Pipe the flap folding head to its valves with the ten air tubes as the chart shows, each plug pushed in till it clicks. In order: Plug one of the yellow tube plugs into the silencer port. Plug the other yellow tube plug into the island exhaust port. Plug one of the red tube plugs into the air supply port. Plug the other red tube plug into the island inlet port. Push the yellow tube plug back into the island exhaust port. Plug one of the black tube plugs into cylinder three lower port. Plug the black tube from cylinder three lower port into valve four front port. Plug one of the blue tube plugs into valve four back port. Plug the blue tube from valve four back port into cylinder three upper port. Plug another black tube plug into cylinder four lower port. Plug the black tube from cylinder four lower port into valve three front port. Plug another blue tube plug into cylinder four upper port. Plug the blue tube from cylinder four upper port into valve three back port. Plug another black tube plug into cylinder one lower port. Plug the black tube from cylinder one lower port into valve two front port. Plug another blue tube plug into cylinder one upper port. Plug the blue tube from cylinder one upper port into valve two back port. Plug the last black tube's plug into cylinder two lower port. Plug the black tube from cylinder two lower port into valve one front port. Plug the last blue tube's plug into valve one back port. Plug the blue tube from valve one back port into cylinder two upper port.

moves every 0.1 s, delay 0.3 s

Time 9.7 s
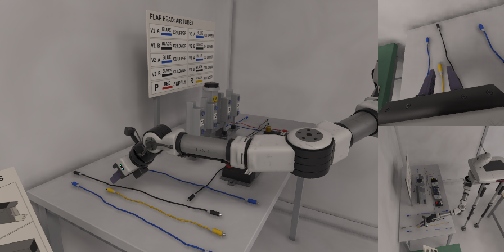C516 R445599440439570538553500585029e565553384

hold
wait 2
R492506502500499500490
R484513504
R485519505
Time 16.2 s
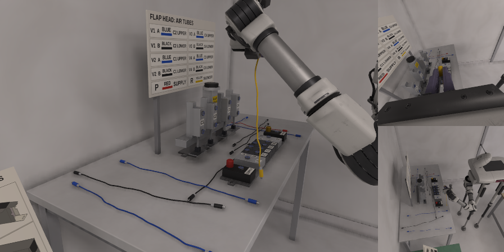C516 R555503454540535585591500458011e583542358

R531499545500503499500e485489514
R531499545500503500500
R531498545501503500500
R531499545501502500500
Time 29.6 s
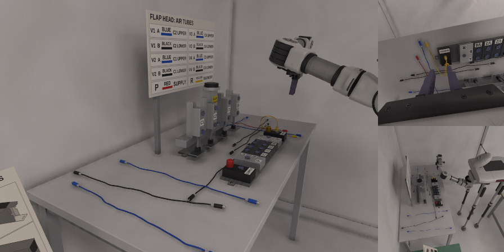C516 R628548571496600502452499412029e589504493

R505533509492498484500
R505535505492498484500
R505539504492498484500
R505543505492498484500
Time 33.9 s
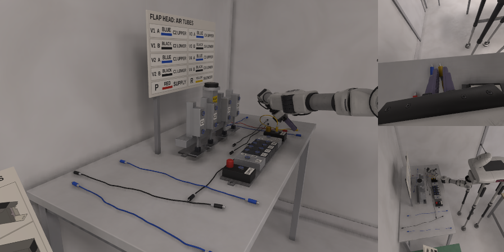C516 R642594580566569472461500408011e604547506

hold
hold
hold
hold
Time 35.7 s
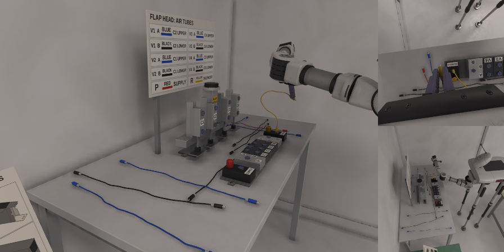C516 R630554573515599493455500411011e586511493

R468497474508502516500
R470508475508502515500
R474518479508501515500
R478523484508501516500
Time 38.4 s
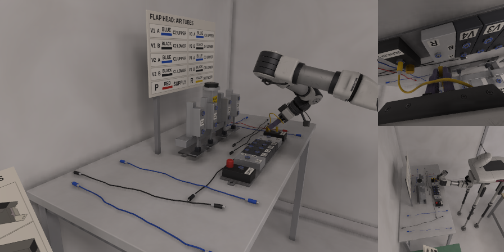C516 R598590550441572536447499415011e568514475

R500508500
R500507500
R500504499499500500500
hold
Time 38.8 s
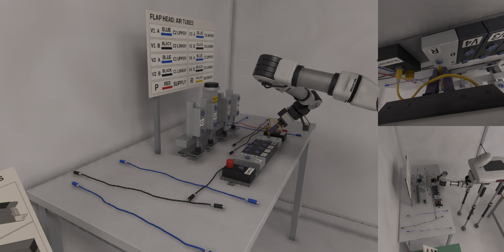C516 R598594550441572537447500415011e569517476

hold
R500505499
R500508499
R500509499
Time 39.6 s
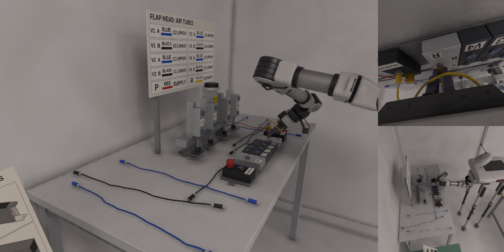C516 R598596550440571537447500415011e569518476

R500508499
R500505499
R500502499
R500500499
R500498499
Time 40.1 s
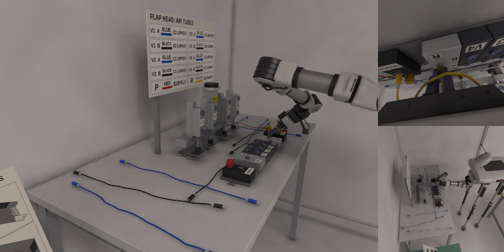C516 R598596550440571537447500415011e569518477

hold
hold
R500499499500499501518
R500500499
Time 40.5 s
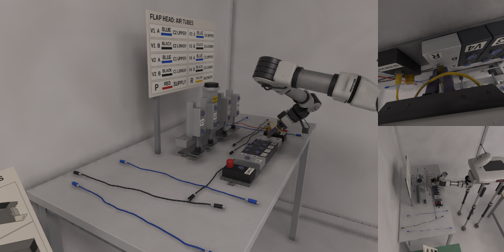C516 R598596550441572536447499415011e569517476

hold
hold
hold
hold
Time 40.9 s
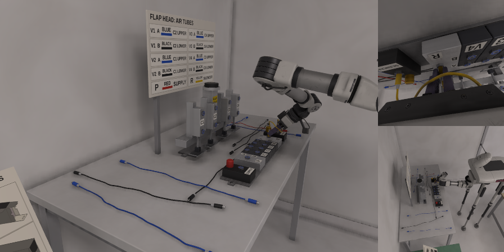C516 R598596550440572536447499415015e569518477

hold
hold
R507497496
R513493492500499499500
R515487490498495497500
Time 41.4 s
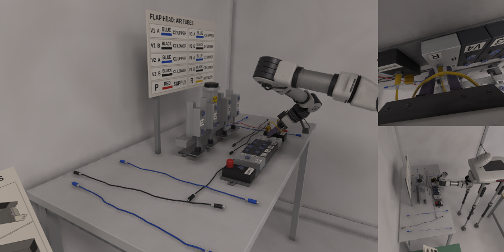C516 R598596550440572536447499415029e569517477

R513482490497490495500e503498503
R510478491497486494500e503498503
R507477492497484493500
R506476494497484492500e505486502
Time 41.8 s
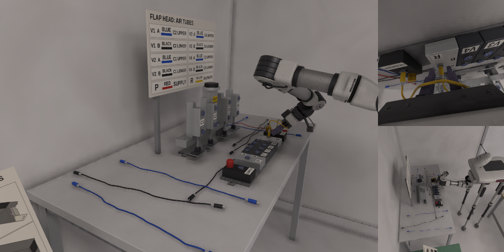C516 R603592547441574532452499412029e570516478

R505476495497484492500e506480501
R504475496498484492500e504483499
R503475497498484492500
R502474497499484491500
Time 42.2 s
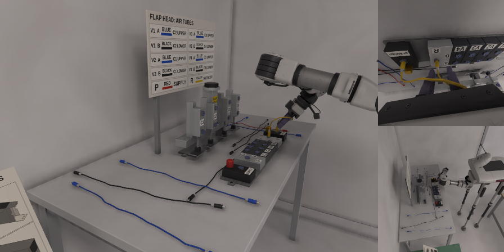C516 R607582543444582515473499404029e572511478

R503471496499484492500
R504467495500484492500
R505467496501484492500
R501474499501484492500e501487495
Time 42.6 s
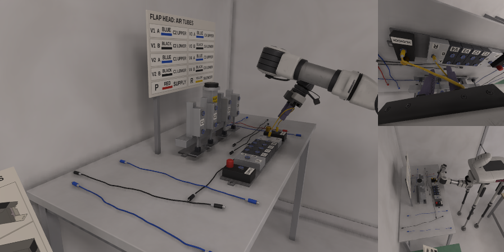C516 R607573543454589501497499400027e572508477

R500476500501484492500e503480493
R502474499501484492500e502484493
R503474499502484492500e500490493
R502475500503484492500
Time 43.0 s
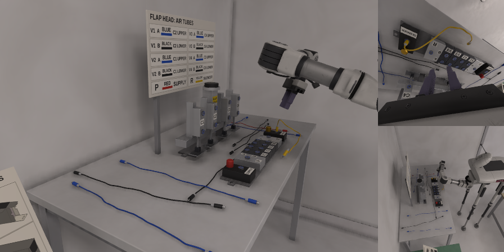C516 R609560542466594492520500402029e572502474

R501478501504484493500
R502494501504484493500
R503512500504484493500
R502524501504484493500
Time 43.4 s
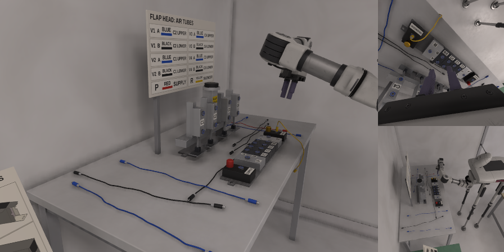C516 R610550541478597489540499409029e572499472

R502527501505484493500
R502527501506484494500
R502526501506485494500
R501521501505488495500
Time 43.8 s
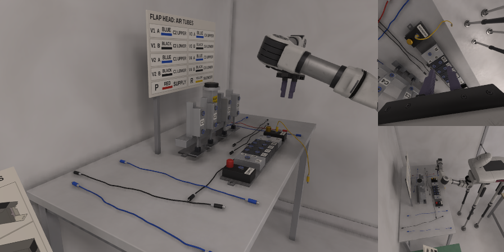C516 R611554542492599492563499423029e568504468

R500516501504491497500
R500509501503495498500
R501503500501498499500
hold
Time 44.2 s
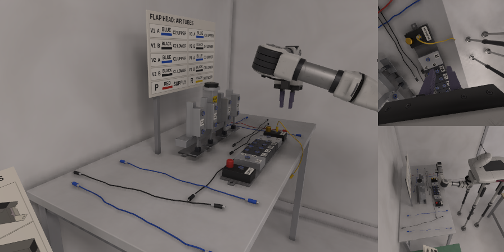C516 R611564542500600499577499436029e564508465

hold
hold
B500497500
B500493500
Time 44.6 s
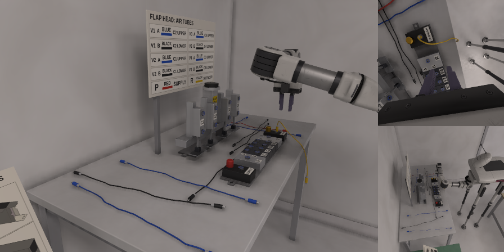C516 R611566542502600501580499440029e563510464

B500488500
B500483500
B500478500
B500474499
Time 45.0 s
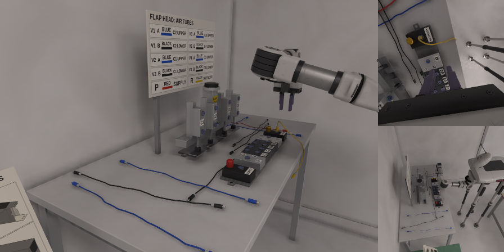C516 R612566543502600501580499440029e564510465

B500470499
B500467500
B500464500
B500461499
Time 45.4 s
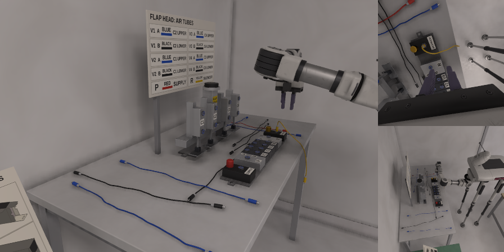C516 R618566552502600501580499440029e571510476

B500459499
B500458499
B500457500
B500457500
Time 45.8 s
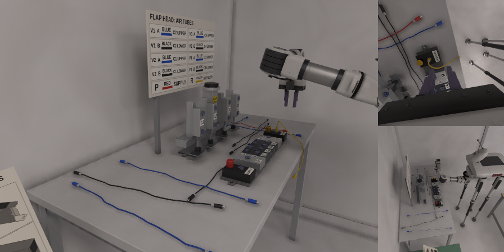C516 R627566566502600501580499439029e580510490

B500458499
B500459499
B500460499
B500463500
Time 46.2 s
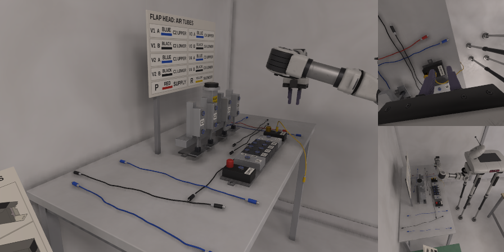C516 R635566580502600501580499439029e587510502

B500466500
B500470500
B500473499
B500477499
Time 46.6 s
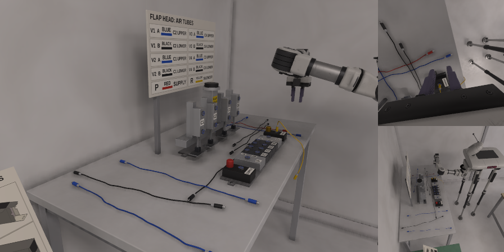C516 R645566595502600501579499439029e597510517

B500482500
B500488500
B500493500
hold
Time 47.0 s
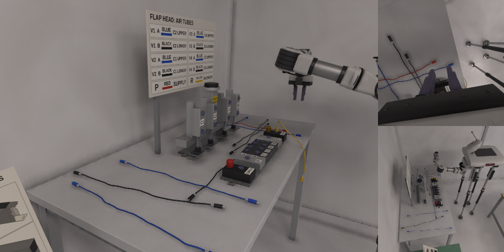C516 R652566606501600501579499439029e604510529

hold
hold
R487503497502496499500
R475506496504491497500
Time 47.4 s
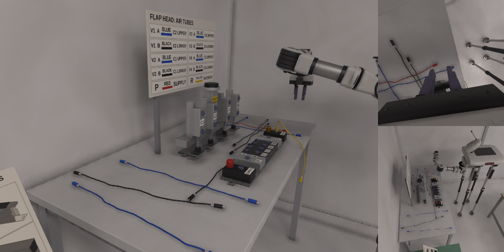C516 R654566608501600501579499439029e605510530

R468508503506486496500
R467508513508484496500
R467509518508483496500
R466509519508483497500
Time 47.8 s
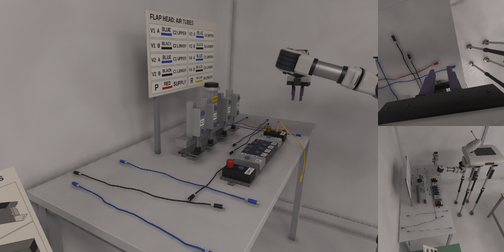C516 R646567607504600505585499447029e601512523

R466509518508484498500
R466509518509484498500
R466509518509483498500
R465509518509483499500
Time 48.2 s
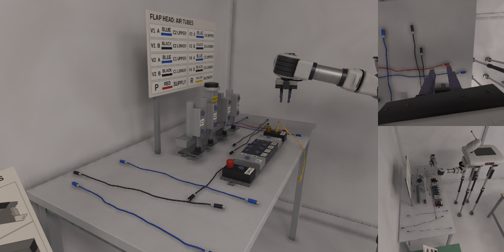C516 R634571614507598517594499466029e599516519

R465509518509483500500
R465509518509483500500
R465508518509483501500
R465508518509484502500
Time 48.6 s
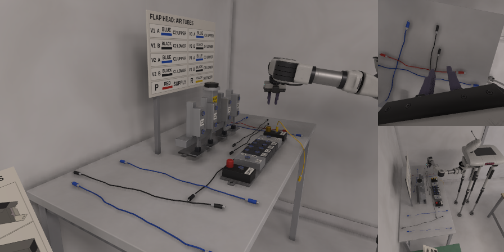C516 R617575623503595532600499494029e597521515

R465509517509484502500
R464509517509483502500
R464508517509483503500
R464508517509483504500
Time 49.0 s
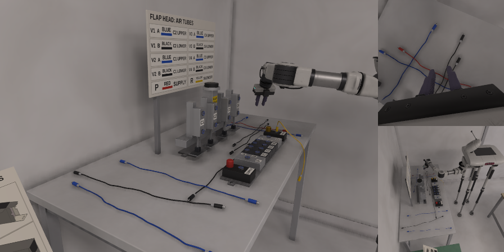C516 R604578630494590542599500516029e596524515

R464508517508483505500
R464508517508483505500
R464508517508483505500
R464508515507483506500
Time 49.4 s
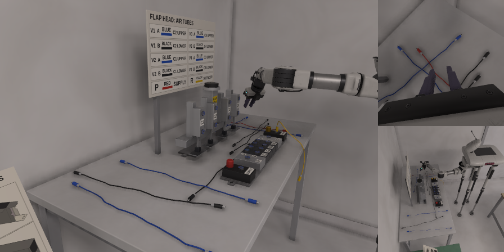C516 R588582637479584550592499540029e597527517

R466509514507484506500
R469511514507485506500
R475518512504489505500
R482524511502494503500
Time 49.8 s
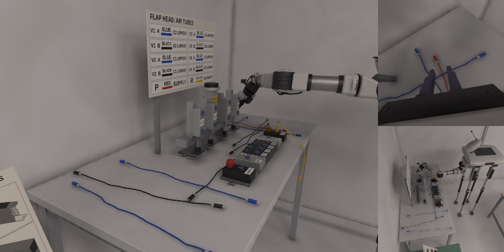C516 R572586644460576551579500562029e599531524

R488524508
R494521505
R498512502
hold
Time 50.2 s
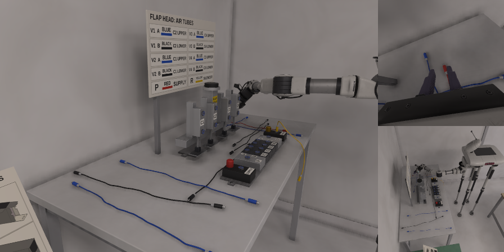C516 R560594650447570549567500574029e604539533

hold
hold
hold
hold
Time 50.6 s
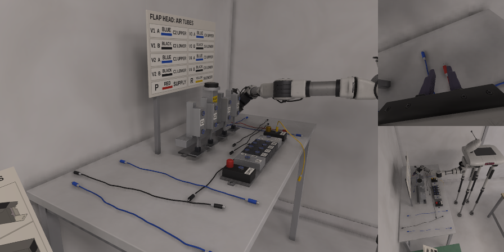C516 R559599651447569549567500574029e604541534

hold
R498507508500496500490
R497515514499493500500
R498521512499494500500
R497520506500495500500
R498516502
R500512501
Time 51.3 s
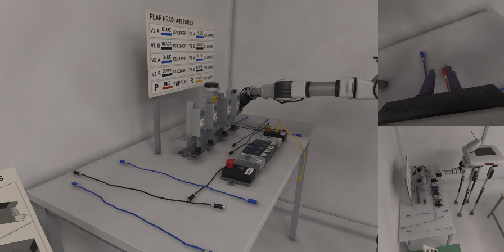C516 R558601654445570546564500577029e608543540

hold
R500502500
hold
hold
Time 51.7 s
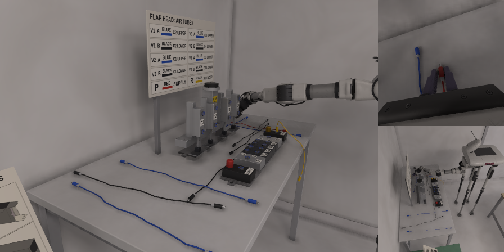C516 R558609655443570543560500580019e612547544

R500502500500500500482
hold
hold
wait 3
R500495500
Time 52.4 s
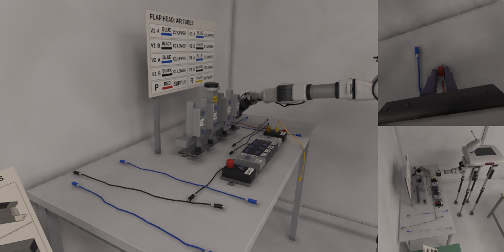C516 R558609655442569543560500580011e612547544

R500484500
R499469501
R499455500
R500460500
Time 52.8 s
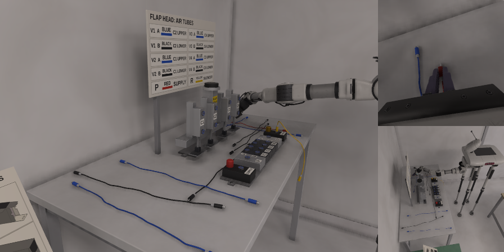C516 R558606655443569543560500580011e611546543

R500480500
R500496500
hold
hold
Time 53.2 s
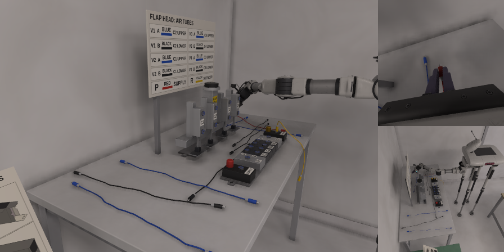C516 R558591655443570543560500580011e609539542

R502488495501498502500
R504475490502497504500
R507462484504496505500
R508455480505495506500
